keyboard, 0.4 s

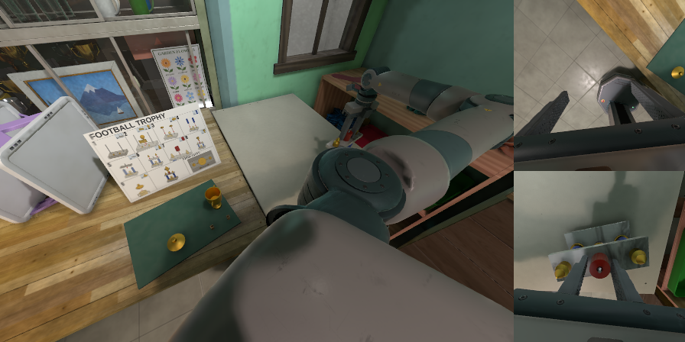R 429 514 655, 0 100 0, 95 0 31, 47. L -503 316 -172, 0 100 0, 23 0 97, 128. Base. Head -55 50. Camera 712, 0 76 65, 100 0 0

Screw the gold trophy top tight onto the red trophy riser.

R> d1 r12
